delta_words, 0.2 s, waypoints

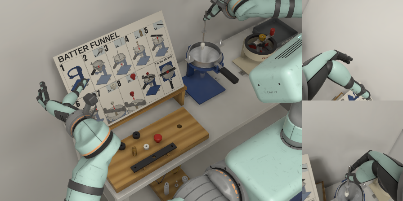R 178 853 1126, -60 79 15, 24 0 97, 0, tips 13 32 104, 14 46 105, 5 37 54. L -212 678 646, 0 5 100, 99 -14 0, 81, tips 13 10 103, 18 -89 104, 3 -89 105. Base. Camera 1230, -1 75 66, 100 1 0

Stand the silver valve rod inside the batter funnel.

R right 16 down 29 away 21 cw 1t501508497i501493497m500500500 L right 0 tipaway 0 B500500500
